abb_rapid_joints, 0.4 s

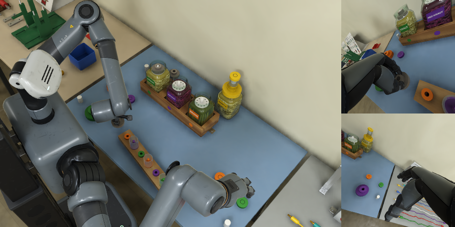R joints -39 76 83 121 100 -97 12, 338 -503 330, 0 0 -100, 100 0 0, 96, tips 17 -13 122, 29 106 123, 6 107 125, -18 107 121. L joints 110 38 -97 130 -92 98 -16, 307 61 71, 1 0 -100, -60 -80 0, 19, tips 17 -29 123, 25 -64 124, 6 -65 125, -13 -41 58. Torso joints 550. Base. Camera -1 -706 1207, 35 47 -81, 81 -58 1
T_ROB_R: MoveAbsJ [-38.7,75.6,82.6,121.3,99.9,-96.6,12.0], vmax, fine, tool0;
T_ROB_R: g_MoveTo 96.0;
T_ROB_R: Set_thumb [16.8,-12.7,121.9];
T_ROB_R: Set_index [29.1,106.0,123.5];
T_ROB_R: Set_middle [5.6,107.0,124.6];
T_ROB_R: Set_ring [-18.0,106.8,121.1];
T_ROB_L: MoveAbsJ [109.7,38.4,-96.6,130.5,-92.4,97.8,-16.2], vmax, fine, tool0;
T_ROB_L: g_MoveTo 18.6;
T_ROB_L: Set_thumb [17.0,-29.2,123.0];
T_ROB_L: Set_index [25.0,-63.8,124.4];
T_ROB_L: Set_middle [5.6,-64.8,124.6];
T_ROB_L: Set_ring [-13.4,-41.0,58.0];
Set_torso [550.2];
Set_base [0.0,0.0,0.0];

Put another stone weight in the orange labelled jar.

T_ROB_L: MoveAbsJ [110.6,39.7,-95.7,129.9,-92.5,97.8,-19.9], vmax, fine, tool0;
T_ROB_L: g_MoveTo 3.9;
T_ROB_L: Set_thumb [17.9,-43.3,118.8];
T_ROB_L: Set_index [24.5,-57.9,122.6];
T_ROB_L: Set_middle [5.6,-56.8,121.6];
T_ROB_L: Set_ring [-13.3,-41.4,57.1];
